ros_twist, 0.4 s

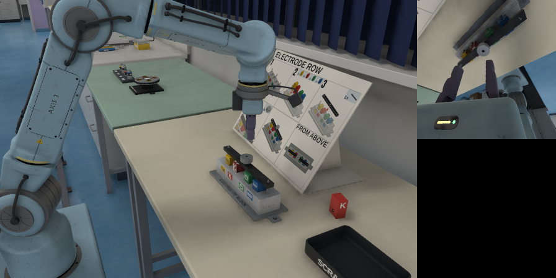R 541 -115 161, 1 0 -100, -45 -89 0, 45. Base. Camera 153 -728 484, 38 82 -43, 91 -42 -1

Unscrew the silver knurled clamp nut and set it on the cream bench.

twist: {linear: {x: 0.020, y: 0.020, z: -0.027}, angular: {x: 0.01, y: 0.03, z: -0.04}}
gripper: {position: 0.042}
cmd_vel: {linear: {x: 0.000, y: 0.000}, angular: {z: 0.000}}
